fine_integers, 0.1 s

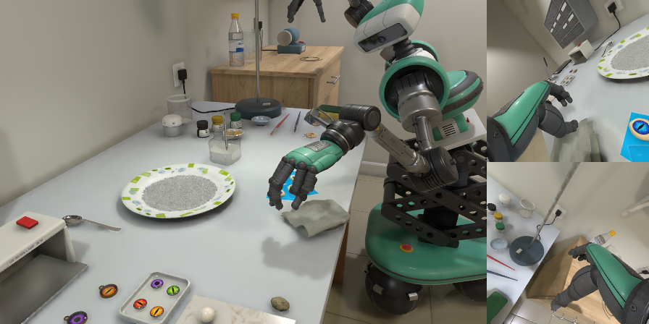R 521 28 323, 0 0 -100, 100 0 0, 96, tips 15 -12 123, 21 106 124, 4 106 125, -13 107 122, -28 104 102. L 368 827 50, 22 35 -91, -49 -77 -41, 38, tips 15 -21 124, 24 -73 126, 6 -73 125, -10 -40 66, -22 -40 59. Camera 210 1420 414, 35 -84 -42, -93 -37 -3
52149,2795,32278,22219,22209,-3,9600,1493,-1205,12306,2112,10565,12424,394,10633,12532,-1255,10669,12163,-2810,10438,10222,36754,82692,4972,-26188,7575,-1606,3771,1474,-2055,12435,2357,-7334,12557,638,-7319,12521,-970,-4009,6606,-2173,-3950,5899

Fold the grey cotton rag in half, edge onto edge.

52139,2807,32282,22220,22208,2,9600,1492,-1200,12307,2113,10562,12425,393,10631,12533,-1256,10666,12164,-2811,10436,10223,37032,82947,3440,-26156,7534,-1613,3782,1486,-2035,12437,2354,-7288,12555,635,-7323,12518,-977,-4010,6535,-2124,-3954,5854
